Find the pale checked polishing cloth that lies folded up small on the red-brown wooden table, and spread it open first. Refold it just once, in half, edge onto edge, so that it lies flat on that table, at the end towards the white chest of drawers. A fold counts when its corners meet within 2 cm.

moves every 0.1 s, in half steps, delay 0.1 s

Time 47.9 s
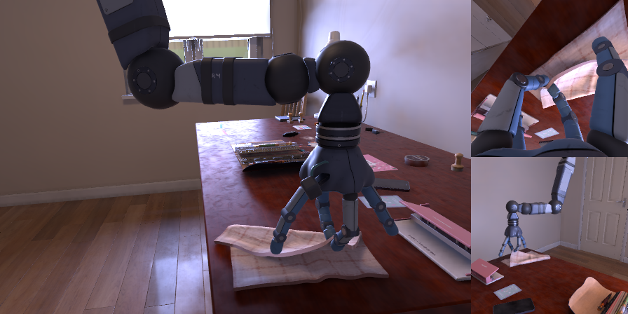C515 R535566361500600501477499597002t500488645i590500645m498506644r401500641e471505380

R535492485498458501500
R521496494500476500500
hold
hold
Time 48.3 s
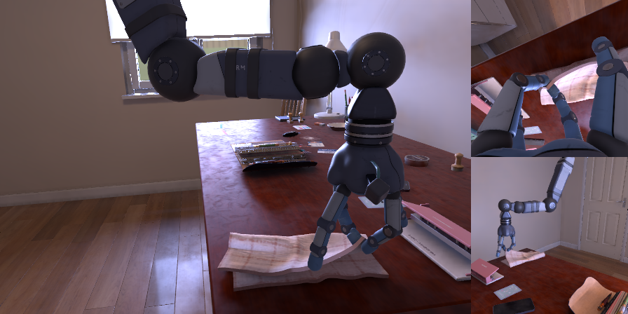C515 R543565357500600500448500585002t500488645i590500645m498506644r401500641e479502377

hold
R504500501500496500500
R525504510500476500500
R546510519500458500500
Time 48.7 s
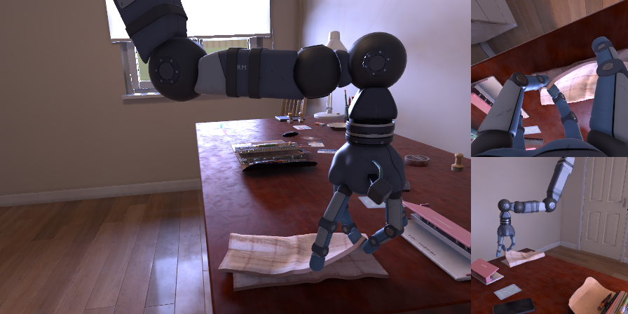C515 R543565357500600500447500585002t500488645i590500645m498506644r401500641e479502377

R540518518500464500500
R520528511499480498500
R504542507499488498500
R502548506500490500500
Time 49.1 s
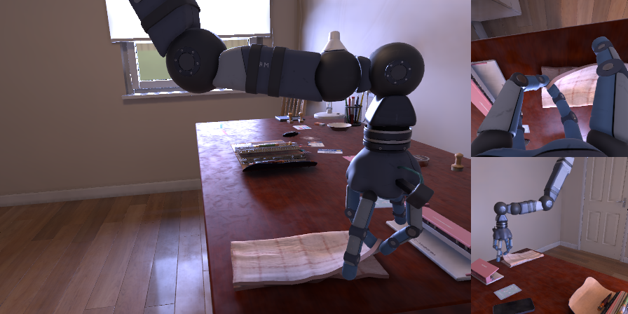C515 R550569360500600500428500570002t500488645i589500645m498506644r401500641e486499377

R501532502500494500500
hold
R500500500
hold
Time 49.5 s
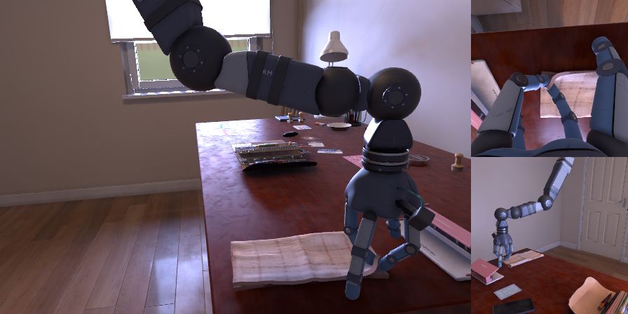C515 R550576361500600500425500566002t500488645i589500645m498506644r401500641e487499377

R500500500i501500500
Rt500499500i507500497m502501500r496500497
Rt500493501i516500491m502510502r492500495
Rt500490502i517500490m502516503r486500490
Rt500491502i515500490r487500490
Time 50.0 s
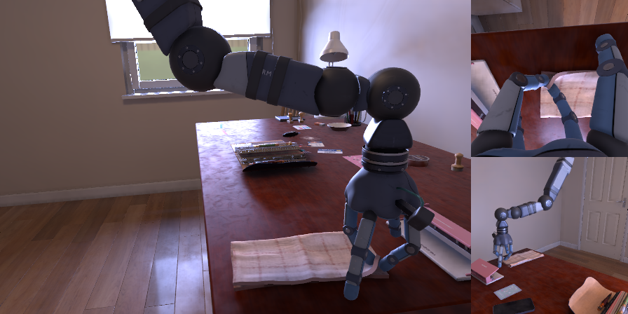C515 R550576361500600500425500566007t500486645i597500642m499509644r398500639e487499377

Rt500495501i511500491r492500493
hold
hold
R500498500i503500498r499500499
